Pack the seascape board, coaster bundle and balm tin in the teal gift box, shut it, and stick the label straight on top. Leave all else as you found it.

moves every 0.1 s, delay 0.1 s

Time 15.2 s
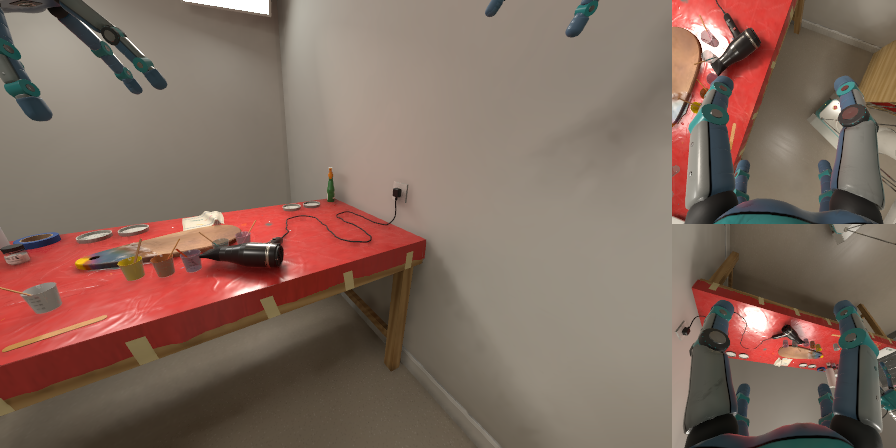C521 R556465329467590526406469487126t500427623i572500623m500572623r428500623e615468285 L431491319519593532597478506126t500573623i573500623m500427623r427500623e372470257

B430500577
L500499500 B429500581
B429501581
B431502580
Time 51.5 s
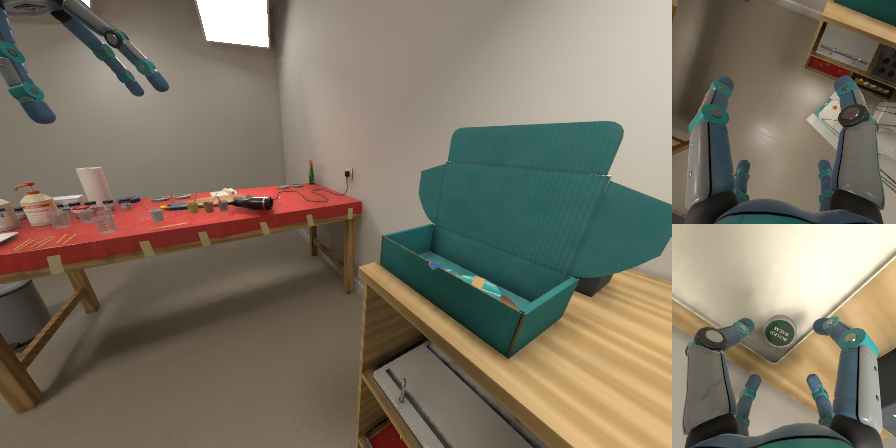C521 R676558317504600502457500590085t500451623i549500623m500549623r450500624e641479258 L431491320519593532597478506126t500573623i573500623m500427623r427500623e373470258

hold
hold
R499499499
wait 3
R502507496t500508500i492500500m500492500r508500500
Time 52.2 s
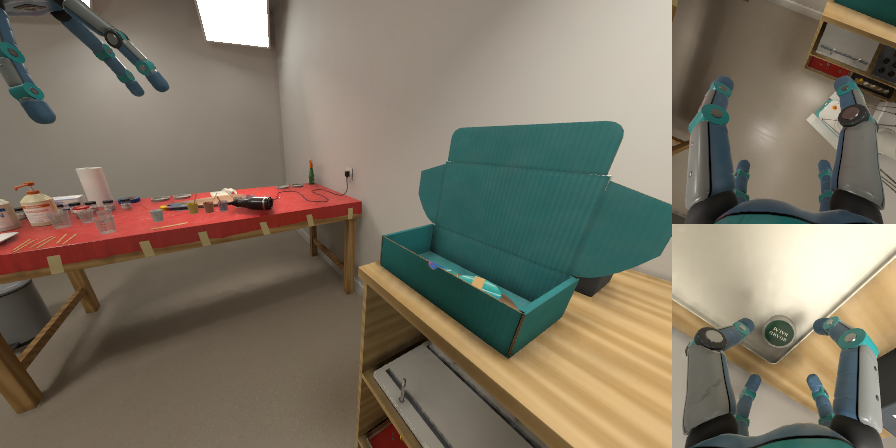C521 R676558317504600502457500590085t500451623i549500623m500549623r450500624e641478257 L431491320519593532597478506126t500573623i573500623m500427623r427500623e373470258

R504516493t500512500i488500500m500488500r511500500
R504524495i488500500m500488500r511500500
R503527497t500512500i488500500m500488500r512500500
R501523499t500512500i488500500m500488500r513500500
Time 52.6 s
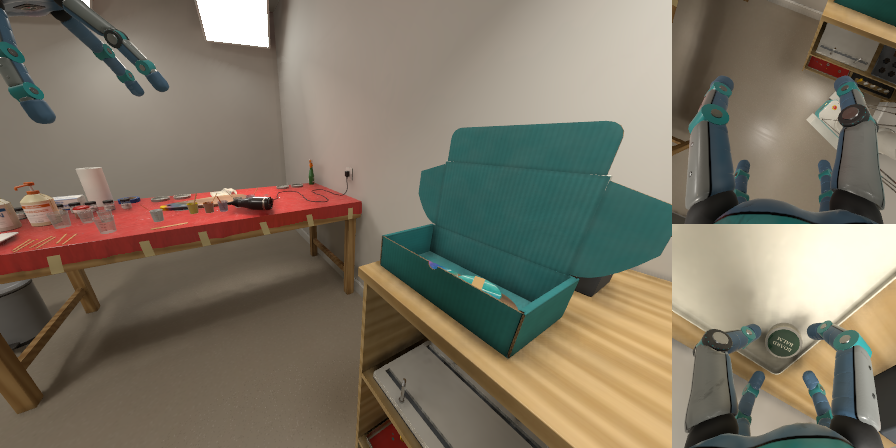C521 R677565315504600502457500590066t500461623i540500623m500540623r459500624e640482258 L431491320519593532597478506126t500573623i573500623m500427623r427500623e373470258

R501516499501500500500t500511500i489500500m500489500r513500500
R500508499t500504499i493500498m500493498r507500498
R500502499t500506497i489500496m500487495r511500496
Rt500512495i481500492m500480492r518500492
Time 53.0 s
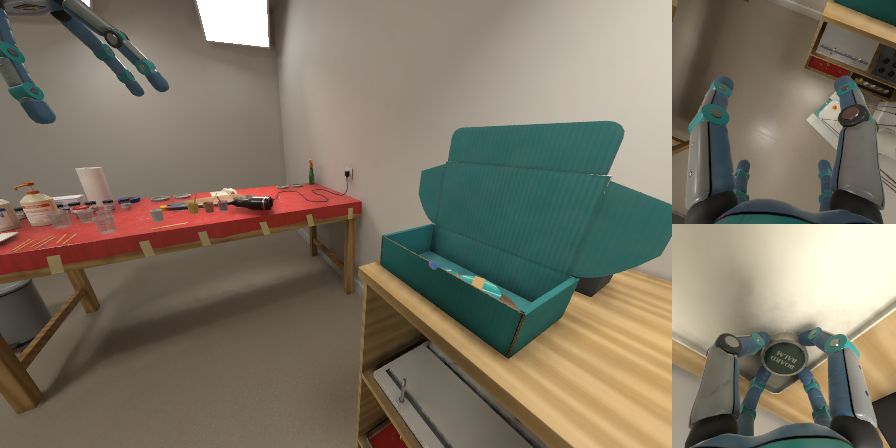C521 R677572315504600503457499590047t500471624i530500624m500531624r469500624e639488260 L431491320519593532597478506126t500573623i573500623m500427623r427500623e373470258

Rt500512495m500480492r519500493
Rr518500493
hold
Rt500511496
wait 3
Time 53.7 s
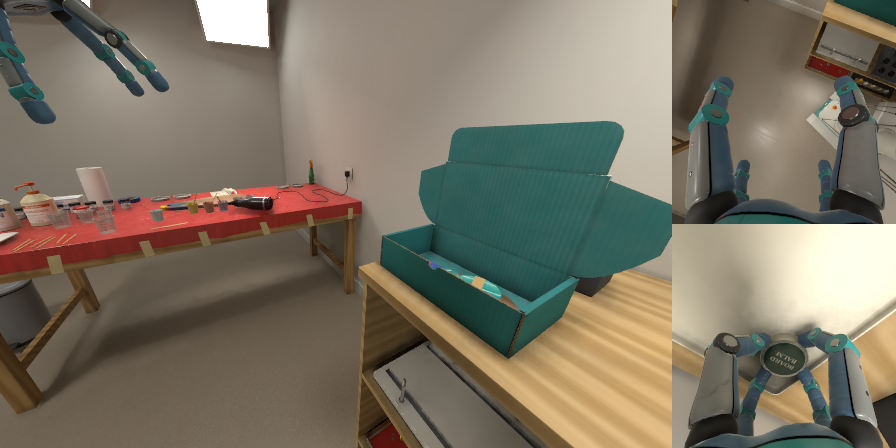C521 R677572315504600503457499590045t500472622i529500622m500530622r470500623e639488260 L431491320519593532597478506126t500573623i573500623m500427623r427500623e373470258

hold
R500491499
R500480499
R497468499500499500500e506474492
R492459497500497500500e507467487
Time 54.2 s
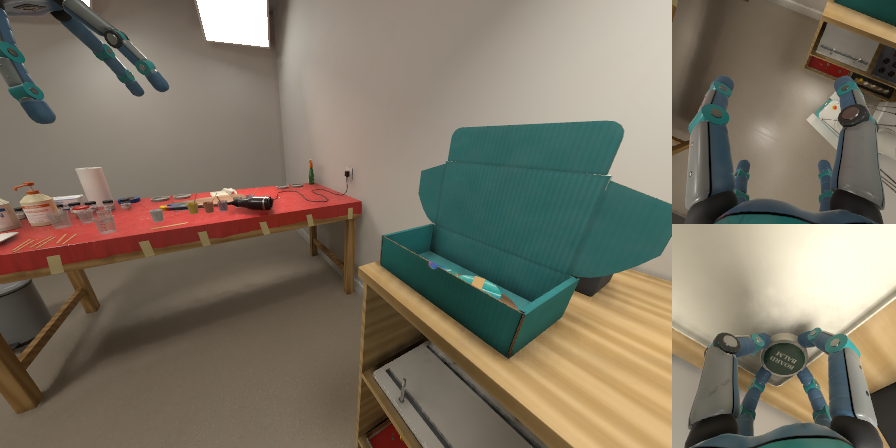C521 R677567315504600502456500590045t500471622i529500622m500530623r470500623e640485258 L431491320519593532597478506126t500573623i573500623m500427623r427500623e372470258

R481454492500496500500e510460478
R469452488500495500500e510459469
R459457484499494501500
R453462482499492501500
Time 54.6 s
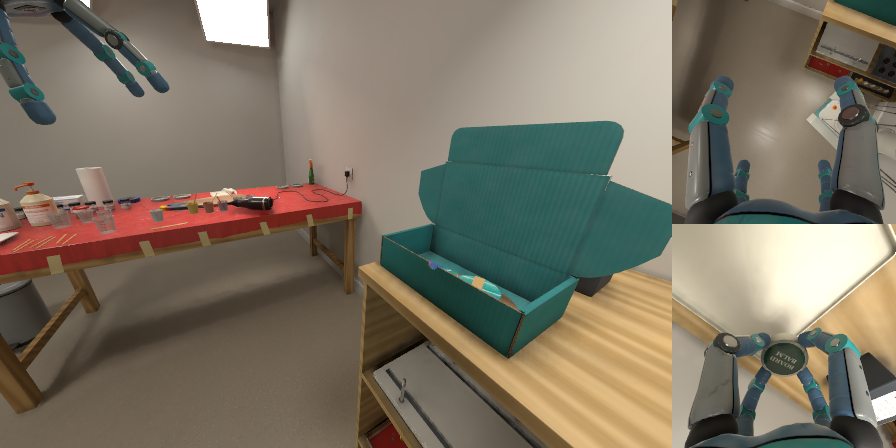C521 R667548311504600502451500587045t500471622i529500622m500530623r470500623e644469249 L431491320519593532597478506126t500573623i573500623m500427623r427500623e373470258

R449467482499491500500
R447472482499492500500
R444475483499491501500
R443477484499490501500
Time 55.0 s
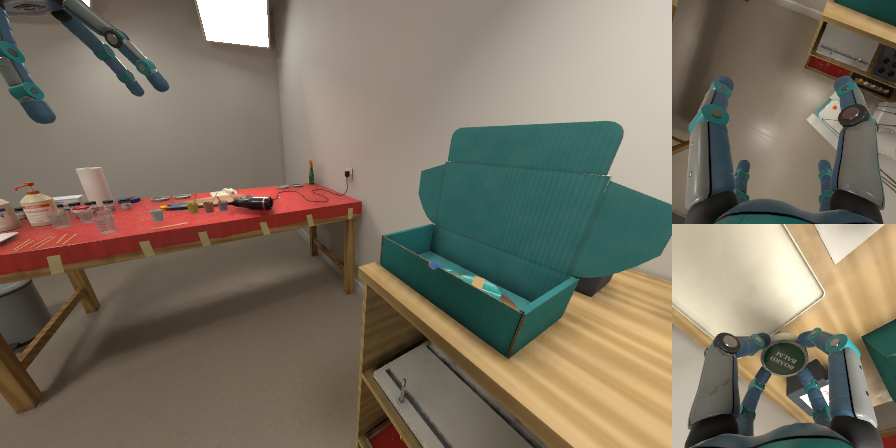C521 R644535304504600502440501580045t500471622i529500622m500530623r470500623e645458236 L431491320519593532597478506126t500573623i573500623m500427623r427500623e373470258

R443478485499490501500
R443479487499490501500
R442479491499490501500
R442479498499490501500
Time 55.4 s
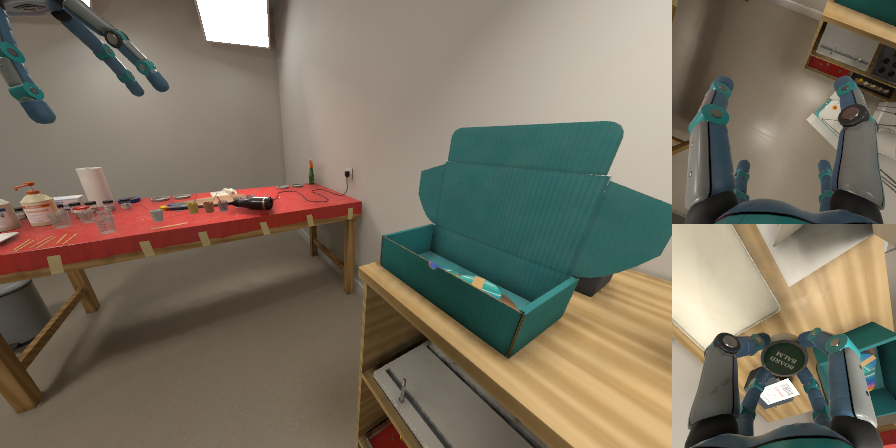C521 R619526298503600501429501570045t500471622i529500622m500530623r470500623e645455232 L431491320519593532597478506126t500573623i573500623m500427623r427500623e373470258

R443481509499489501500
R445484520499489501500e489509548
R451491533499490501500e483509555
R457499542500490501500
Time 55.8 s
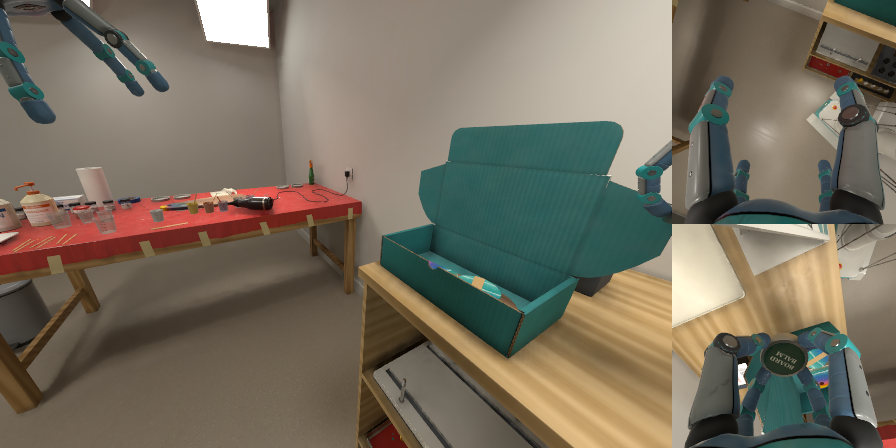C521 R595519304502600500418501558045t500471622i529500622m500530622r470500623e642458247 L431491320519593532597478506126t500573623i573500623m500427623r427500623e373470258

R461507547500490501500
R464512547500490501500
R465517547500491500500
R466520546500492500500
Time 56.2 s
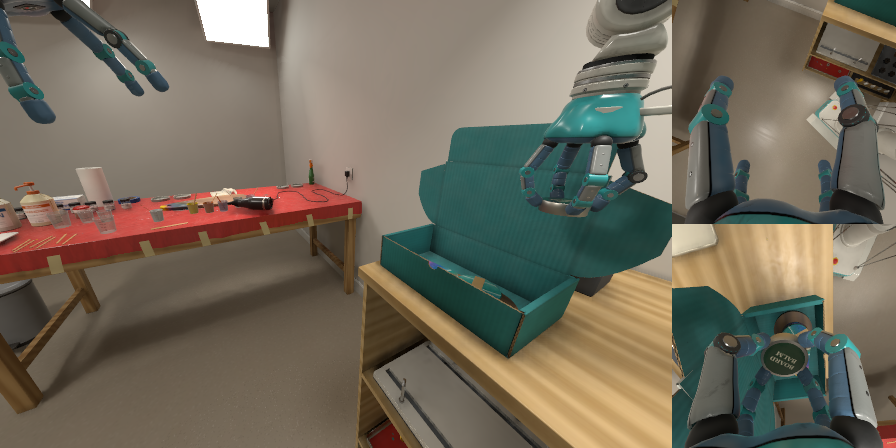C521 R578523324501600500411501545045t500472622i529500622m500530622r470500623e630464271 L431491320519593532597478506126t500573623i573500623m500427623r427500623e372470258

R467523546501492501500
R468527544501492501500e457520534
R471532540500493500500e455520529
R475535535501494500500
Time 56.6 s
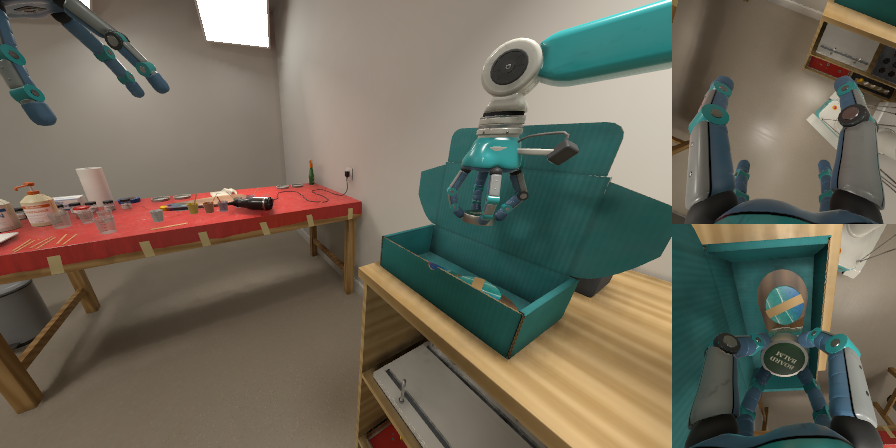C521 R564535344500600499406501534045t500472622i529500622m500530622r470500623e612474288 L431492320519593532597478506126t500573623i573500623m500427623r427500623e372471258

R483533524501496500500
R493526512501498500500
R499514504
hold
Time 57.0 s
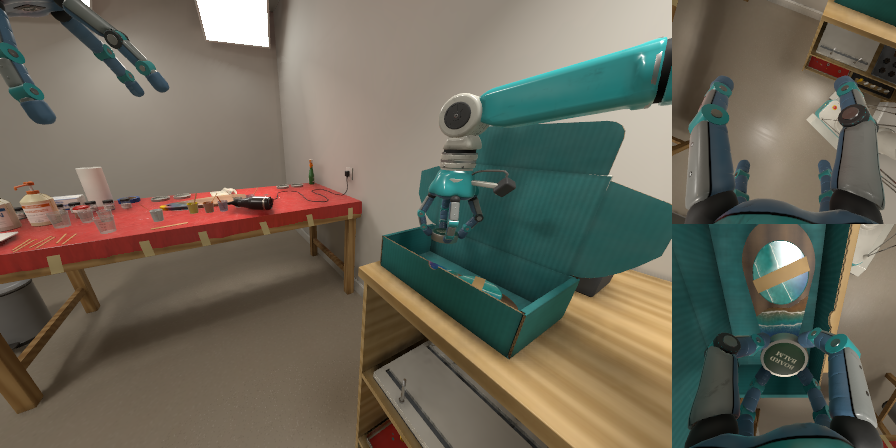C521 R557548353501600499404501529045t500471622i529500622m500530622r470500623e598482295 L431491320519593532597478506126t500573623i573500623m500427623r427500623e373470258

hold
hold
hold
hold
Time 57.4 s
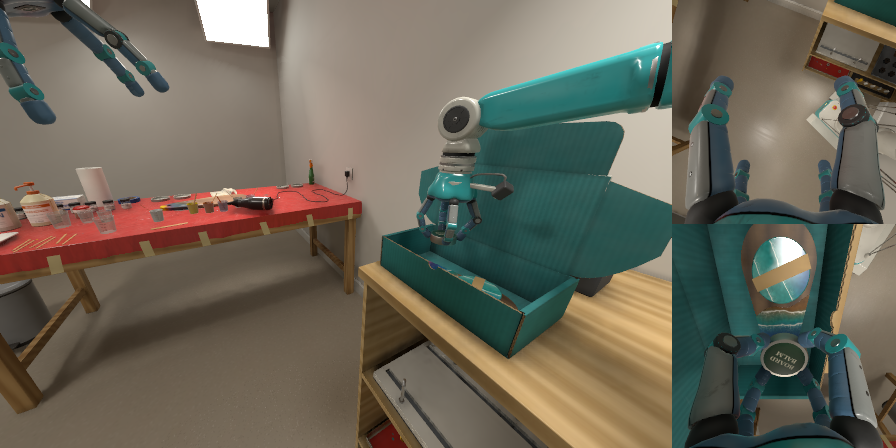C521 R557548354501600500404501529045t500471622i529500622m500530622r470500623e597482295 L431491320519593532597478506126t500573623i573500623m500427623r427500623e373470258

hold
R501498498
hold
hold
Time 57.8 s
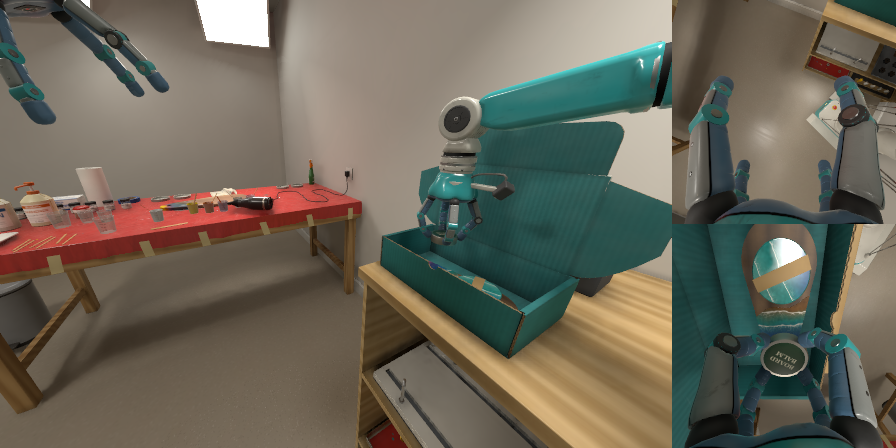C521 R558548353501600500404501529045t500471622i529500622m500530622r470500623e598482295 L431491320519593532597478506126t500573623i573500623m500427623r427500623e373470258

hold
R499507500500499501500
R499517500
R500525499
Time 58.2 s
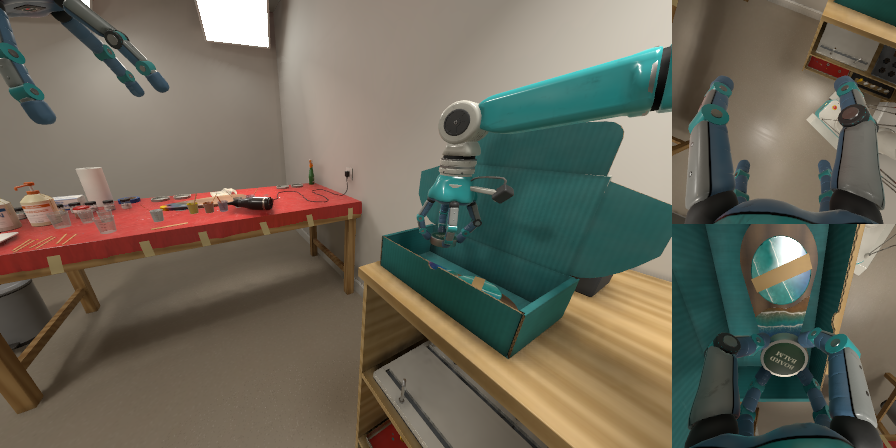C521 R557551354500600499404500529045t500471622i529500622m500530622r470500623e597483295 L431491320519593532597478506126t500573623i573500623m500427623r427500623e373471258

R500528499501500500500
R500528499
R500526499
R499521499
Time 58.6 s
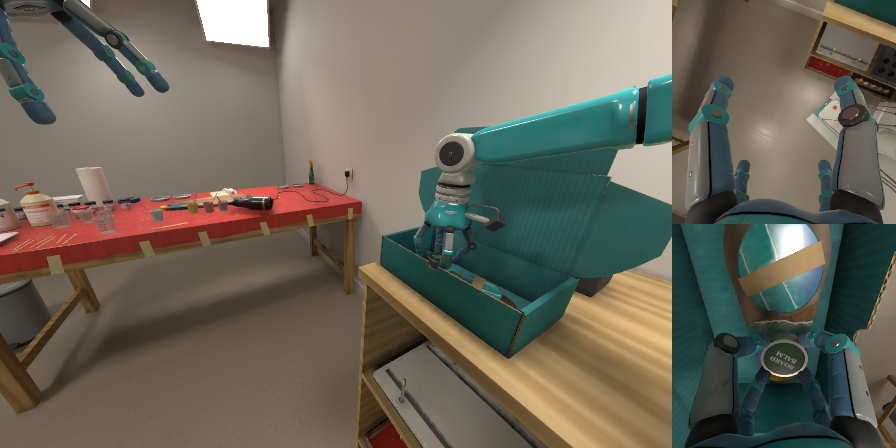C521 R557563354500600500404500528045t500471622i529500622m500530622r470500623e595490295 L431491320519593532597478506126t500573623i573500623m500427623r427500623e373471258

R500516499
R500507499
hold
hold
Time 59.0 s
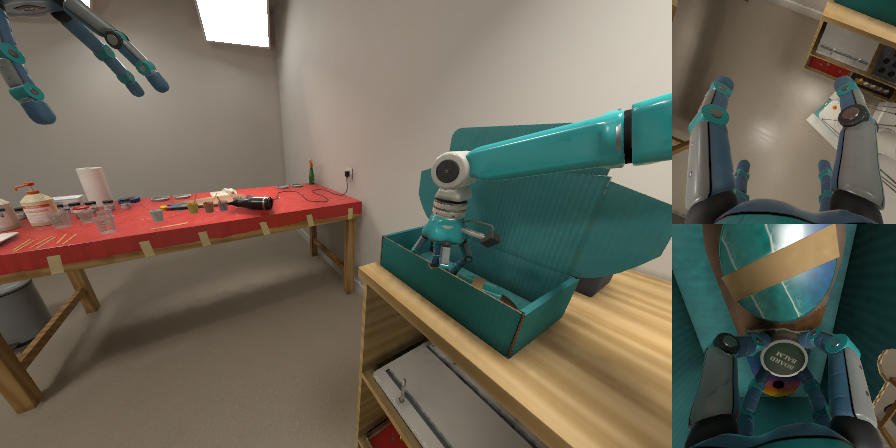C521 R557569354500600500404500529045t500471622i529500622m500530622r470500622e594494295 L431491320519593532597478506126t500573623i573500623m500427623r427500623e373471258

hold
R500499499 L501499499500500499500
L505499498500501497500
L510500496499502495500
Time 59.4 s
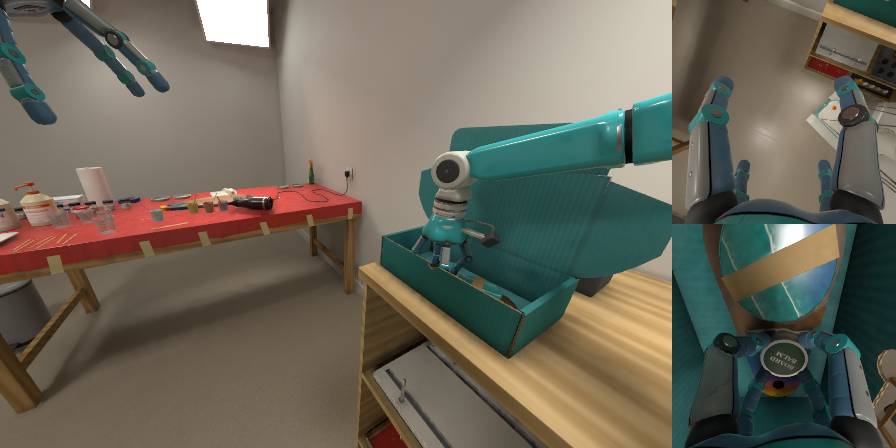C521 R557569354500600500404500529045t500471622i529500622m500530622r470500622e594494295 L431491320519593532597478506126t500573623i573500623m500427623r427500623e372471258

L515501494498503492500e500502500
Rm501481493r517500494e499497501 L520501493497504489500e499502499
L524499492497505486500e498503498
L528498490496505482500e499505499
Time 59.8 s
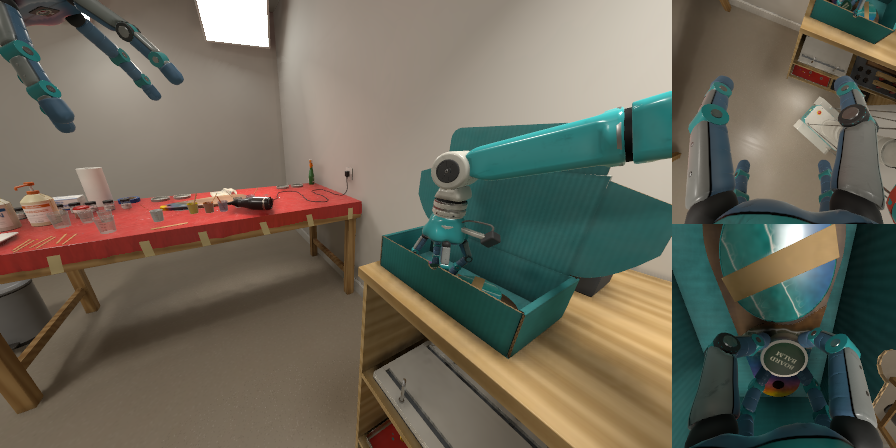C521 R557569354500600500404500528045t500471622i529500622m500530622r470500622e594494295 L438492318531591528594467502126t500573623i573500623m500427623r427500623e372472258

Rm501481493 L531495488495505479500e498507498
Rm501481493 L534491486494505477500e498509498
Rm501481493 L535487486493503474500e498510499
Rm501481493 L534482486491502471500e498511498
